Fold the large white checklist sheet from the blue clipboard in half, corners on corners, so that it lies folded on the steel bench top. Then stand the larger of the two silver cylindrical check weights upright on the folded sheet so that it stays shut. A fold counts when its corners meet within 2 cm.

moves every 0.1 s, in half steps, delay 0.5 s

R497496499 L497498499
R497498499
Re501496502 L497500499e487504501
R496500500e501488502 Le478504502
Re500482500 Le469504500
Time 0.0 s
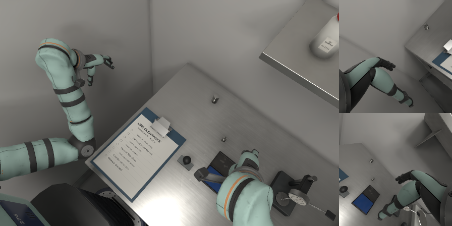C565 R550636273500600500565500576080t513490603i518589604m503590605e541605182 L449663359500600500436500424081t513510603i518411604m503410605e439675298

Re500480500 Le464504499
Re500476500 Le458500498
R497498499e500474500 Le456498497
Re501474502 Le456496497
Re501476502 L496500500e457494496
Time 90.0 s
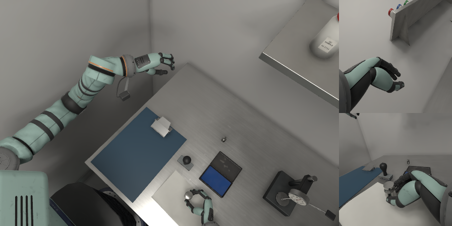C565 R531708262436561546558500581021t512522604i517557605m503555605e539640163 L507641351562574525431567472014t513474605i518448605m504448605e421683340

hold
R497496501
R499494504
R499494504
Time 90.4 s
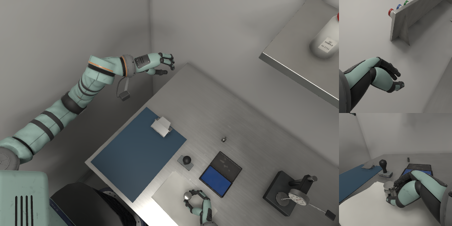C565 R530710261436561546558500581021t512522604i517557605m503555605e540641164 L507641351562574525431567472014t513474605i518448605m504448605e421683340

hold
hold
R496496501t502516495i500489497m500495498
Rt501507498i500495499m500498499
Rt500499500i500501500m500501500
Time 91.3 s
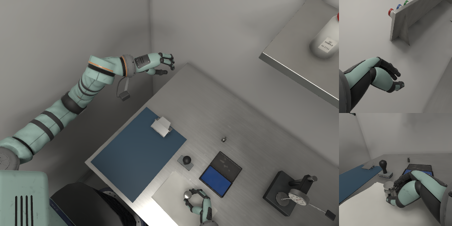C565 R530710262436561546558500581021t512522604i517557605m503555605e541641164 L507641351562574525431567473014t513474605i518448605m504448605e421683340

Rt501490500i500510500m500511500
Ri500508500
hold
Rm500503500
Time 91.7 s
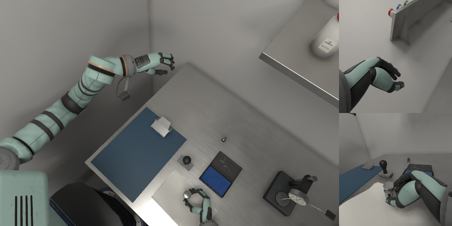C565 R530710262436561546558500581025t512520604i517559605m503557605e541641164 L507641351562574525431567473014t513474605i518448605m504448605e421683340

hold
hold
hold
R509480490e492502487
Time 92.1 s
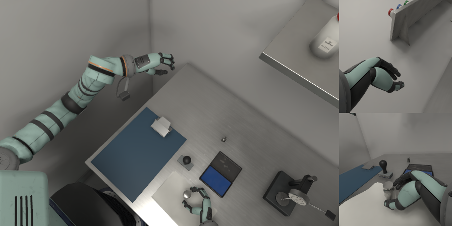C565 R530710262436561546558500581043t513511604i517568605m503567605e541641164 L507641351562574525431567472014t513474605i518448605m504448605e421683340

R523464482
R527456475
R527450475
R526440477
R528432479
R525428481
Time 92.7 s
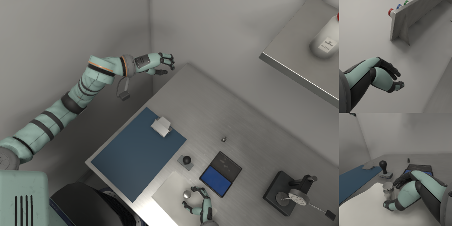C565 R533707261436561546558500581045t513510604i517568605m503568605e538641161 L507641351562574525431567472014t513474605i518448605m504448605e421683340

R519428481
R513442485
R509460490
R503478497
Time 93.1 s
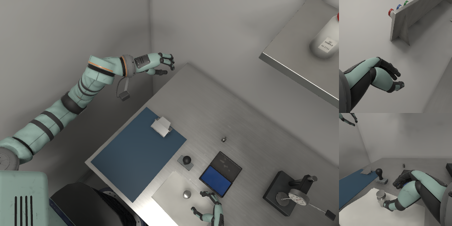C565 R539697256436561546558500581045t513510604i517568605m503568605e532642152 L507641350562574525431567473014t513474605i518448605m504448605e421683340

hold
hold
hold
R496496499
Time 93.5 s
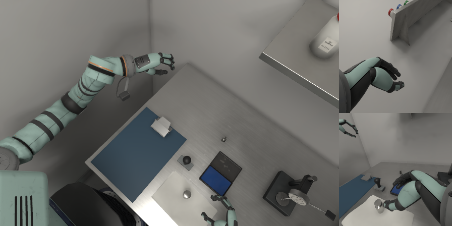C565 R543684253436562546558500581045t513510604i517568605m503568605e528641148 L507641350562574525431567473014t513474605i518448605m504448605e421683340

hold
hold
hold
hold
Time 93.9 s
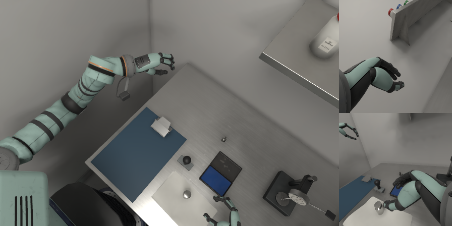C565 R544682253436561546558500581045t513510604i517568605m503568605e528641148 L507641351562574525431567472014t513474605i518448605m504448605e421683340

hold
hold
hold
hold
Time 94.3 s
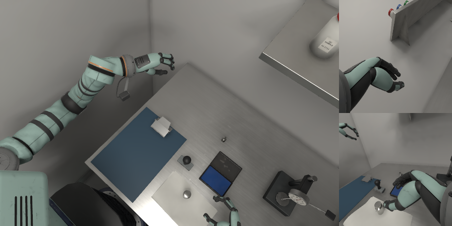C565 R544682252436561546558500581045t513510604i517568605m503568605e528641148 L507641351562574525431567473014t513474605i518448605m504448605e421683340

hold
hold
hold
hold
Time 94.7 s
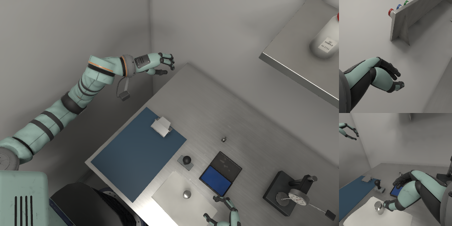C565 R544682252436561546558500581045t513510604i517568605m503568605e528641148 L507641351562574525431567472014t513474605i518448605m504448605e421683340

done
